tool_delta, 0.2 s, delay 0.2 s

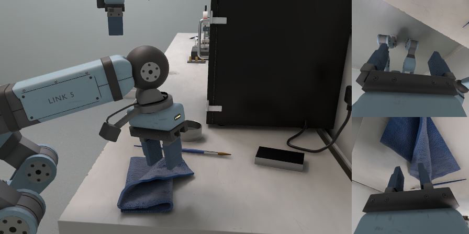R -20 311 613, 17 99 -1, -81 14 57, 36. L -171 130 1067, 0 100 0, 16 0 -99, 94. Camera 377, 0 35 94, 100 -1 0

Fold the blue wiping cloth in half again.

R451491521481509532503 L500500500
